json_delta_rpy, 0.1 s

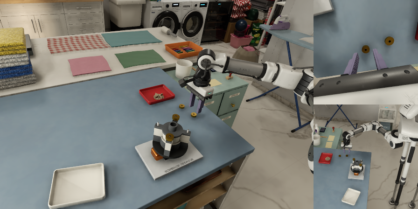R 727 -27 54, -1 0 -100, 100 8 -1, 40. Base. Camera 189 476 582, 70 -40 -60, -45 -89 7

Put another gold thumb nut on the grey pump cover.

{"arm": {"position": {"x": 0.2, "y": 0.0, "z": -3.2}}}
